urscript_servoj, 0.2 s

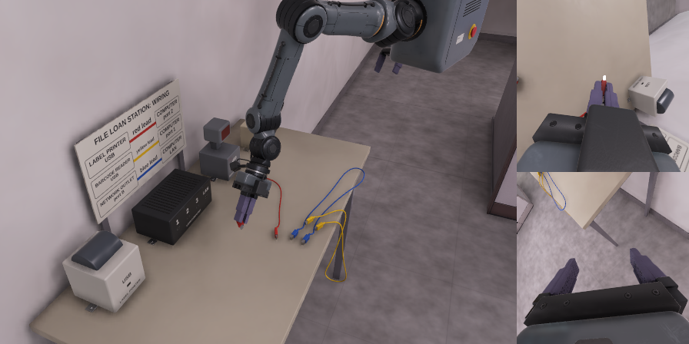R joints 30 92 -57 132 -48 17 -121, 269 -266 1008, -5 62 -78, 92 -27 -27, 94. L joints -33 111 -44 99 -29 -27 -88, 129 775 922, -14 63 -76, 31 76 57, 8. Torso joints 512. Base. Camera -508 1400 1708, 55 -60 -58, -74 -67 0
servoj([0.5204, 1.6103, -0.9879, 2.3056, -0.8353, 0.2896, -2.1185]) # right
rq_move(0) # right
servoj([-0.5815, 1.9348, -0.7655, 1.7289, -0.5147, -0.4762, -1.5396]) # left
rq_move(234) # left
set_torso([0.512])
set_base([0.000, 0.000, 0.0000])

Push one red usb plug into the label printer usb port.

servoj([-0.5369, 1.9625, -0.8719, 1.7366, -0.3997, -0.5171, -1.4300]) # left
rq_move(254) # left
